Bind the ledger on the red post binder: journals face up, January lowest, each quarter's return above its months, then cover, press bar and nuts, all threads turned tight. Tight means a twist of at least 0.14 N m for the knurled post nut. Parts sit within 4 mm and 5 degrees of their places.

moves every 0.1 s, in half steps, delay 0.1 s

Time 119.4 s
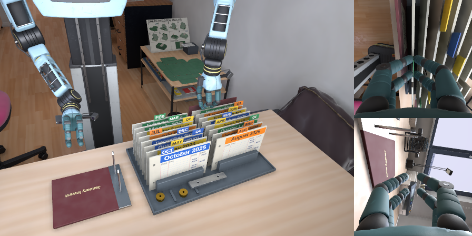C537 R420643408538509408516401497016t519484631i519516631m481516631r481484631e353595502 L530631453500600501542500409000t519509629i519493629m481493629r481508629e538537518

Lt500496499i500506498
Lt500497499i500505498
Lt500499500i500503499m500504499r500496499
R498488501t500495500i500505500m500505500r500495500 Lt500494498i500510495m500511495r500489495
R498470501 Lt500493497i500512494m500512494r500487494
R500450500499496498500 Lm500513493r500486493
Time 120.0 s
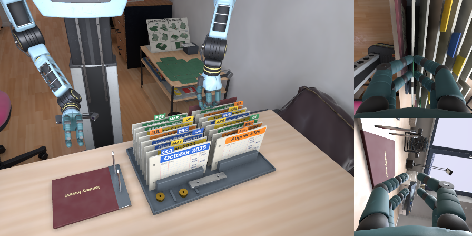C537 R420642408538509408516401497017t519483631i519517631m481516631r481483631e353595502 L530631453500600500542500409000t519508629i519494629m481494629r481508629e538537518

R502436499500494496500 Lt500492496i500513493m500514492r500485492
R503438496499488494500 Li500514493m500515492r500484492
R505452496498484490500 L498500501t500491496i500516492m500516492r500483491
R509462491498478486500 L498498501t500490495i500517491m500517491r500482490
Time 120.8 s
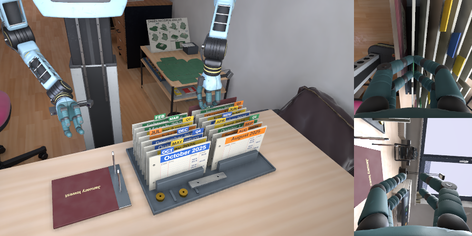C537 R424627406554503416507400500025t519479631i519521631m481521631r481479631e342594500 L530630453500600501542501409000t519507629i519495629m481494629r481507629e538537518

R524448484495448471500 L498362501t500487493i500522486m500522486r500477486
R527442483495442467500 L498330501t500486493m500523485r500476485
R530438479494436465500 L496310502500500500500t500485492i500523485m500524485r500475484
R533436476495432462500 L496314502i500524484m500525484r500474483
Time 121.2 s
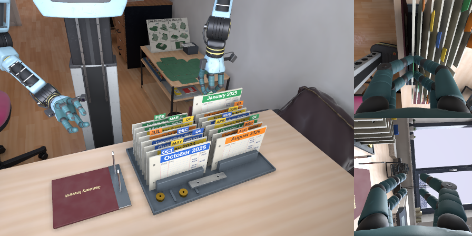C537 R429619404574491434490401502025t519479631i519521631m481521631r481479631e329593479 L531611453500600500543500410000t519507629i519495629m481494629r481507629e537530525

R533434476495430462500 L494334501501504502500t500484491i500525483m500526483r500473482
R535434475496430464500 L482370495499514507500i500526482m500527482r500472481
R535434477494432465500 L466410485495532518500t500483490i500527481m500528481r500471480
R534436479495434467500 L443446469488552530500t500482490i500528480m500528480r500471479
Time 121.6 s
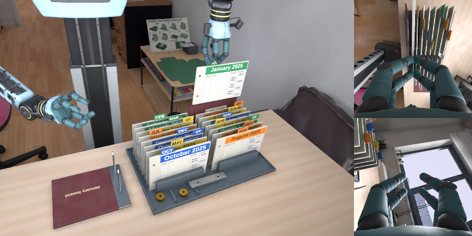C537 R435608401589472464469405497025t519479631i519521631m481521631r481479631e328585453 L530584452499600499541500409000t519507629i519495628m481495629r481506629e536526529

R533440482494440469500 L420472454478574542500t500482489i500529479m500529479r500470478
R530448484496446473500 L402484442468588549500t500481489i500529478m500530478r500469477
R526454485497454475500 L390482437455596550500
R523458487497460479500 L385472435446596550500
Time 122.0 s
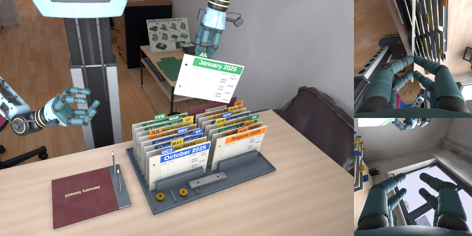C537 R441598398589455496455412486025t519479631i519521631m481521631r481479631e341580439 L518577446478597494506495400000t519507629i519495628m481495629r481506629e537527525

R518464491498466481500 L384458433436594548500
R514470493497472484500 L384444433429590547500
R511476495498478487500 L384434433422584546500
R510480498498484490500 L390434437419576543500e504516452
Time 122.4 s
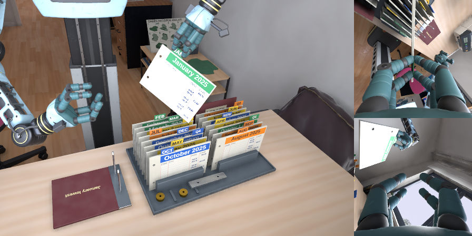C537 R444592396582445515449417477025t519479631i519521631m481521631r481479631e356578433 L499571434447583485461460417000t519507629i519495628m481495629r481506629e538530518

R504486500499490494500 L399442441420564538500
L419454454432548530500
L442468470450530521500
L464482484470516512500
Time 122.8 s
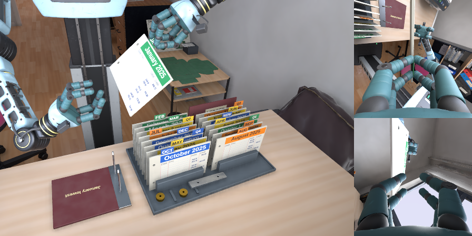C537 R446589395579442521447419474025t519479631i519521631m481521631r481479631e365576433 L483561424424562480448424461000t519507629i519495628m481495629r481506629e538533511

L481490493
L492496497493502503500
hold
hold
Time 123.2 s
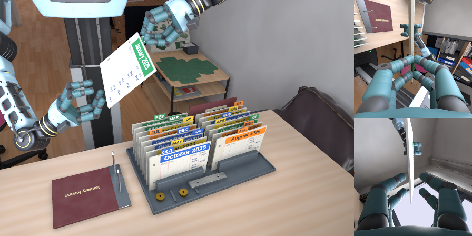C537 R446589395578442522447419473025t519479631i519521631m481521631r481479631e365576433 L478559422419555478450417475000t519507629i519495628m481495629r481506629e538534509

hold
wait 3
Li500530478m500530477r500468476
R497496504
hold
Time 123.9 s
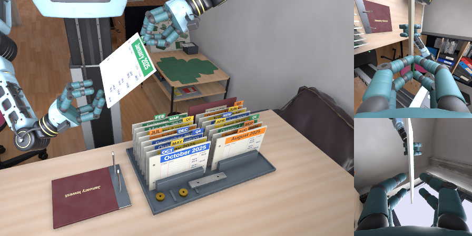C537 R446589395578442521447419473025t519479631i519521631m481521631r481479631e365576433 L478559422419554477451417475000t519507629i519495628m481495629r481506629e538534509

hold
hold
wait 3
R509498505500502496500t500506500i500495500m500495500r500505500
R521496508500502491500
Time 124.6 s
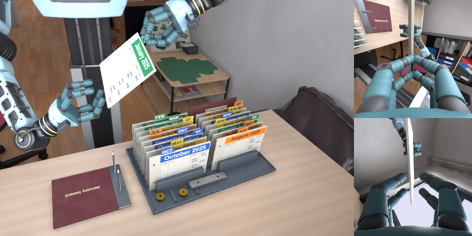C537 R446589395578442521447419473025t519479631i519521631m481521631r481479631e365576433 L478559422419554477451417475000t519507629i519495628m481495628r481506629e538534509

R535488512499502489500i500495500m500495500r500505500
R540478514500502491500t500506500i500495500m500495500r500506500
R533476513t500506500i500495500m500495500r500505500
R520480510t500506500i500495500m500495500r500505500
